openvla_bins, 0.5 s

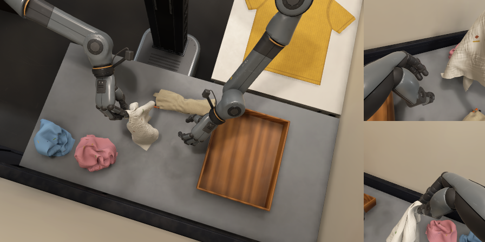R -187 -26 874, 35 53 77, -26 85 -46, 0, tips 16 36 125, 24 50 125, 6 52 124, -13 48 121. L 15 25 1017, -53 -4 85, 37 -91 19, 40, tips 17 -18 123, 26 -75 124, 6 -75 125, -15 -75 121. Base. Camera 1165, 0 -20 -98

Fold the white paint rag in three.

128 120 95 114 138 128 0 129 128 128 128 128 128 128 128 127 128 128 128 128 128 128 128 128 128 109 128 128 128 128 128 128 128 128 128 128 128 128 128 128 128
